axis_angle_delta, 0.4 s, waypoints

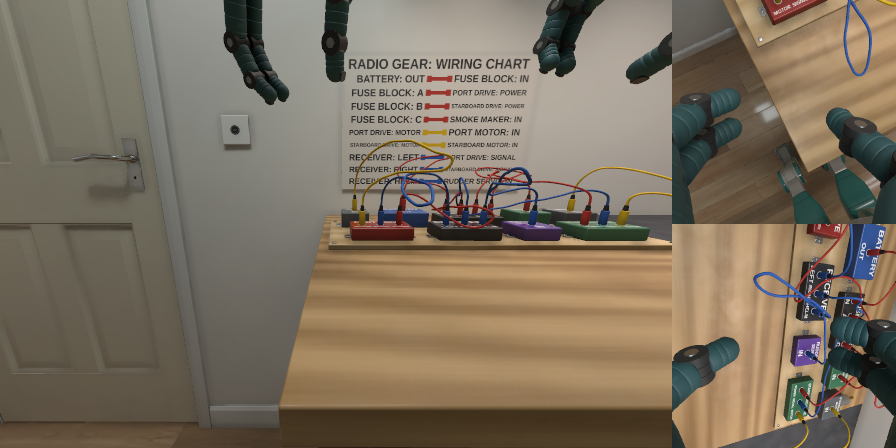R 437 -251 227, 41 14 -90, 89 15 43, 59, tips 0 -39 137, 12 38 139, -12 38 139. L 447 36 224, 29 -25 -92, -48 -87 9, 59, tips 0 39 146, 12 -38 146, -12 -38 146. Base. Head 0 13. Camera 190 0 125, 98 0 -22, 0 -100 0

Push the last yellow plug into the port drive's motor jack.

right position: -0.8 -0.5 0.1; rotation: -0.28 0.96 0.04 0.5; gripper: 5.9; thumb: 0.0 0.0 0.0; index: 0.0 0.0 0.0; middle: 0.0 0.0 0.0
left position: -1.9 1.5 0.7; rotation: 0.41 0.91 -0.07 0.5; gripper: 6.0; thumb: 0.0 0.0 0.0; index: 0.0 -0.1 0.0; middle: 0.0 0.0 0.0
base: 0.0 0.0 0.0
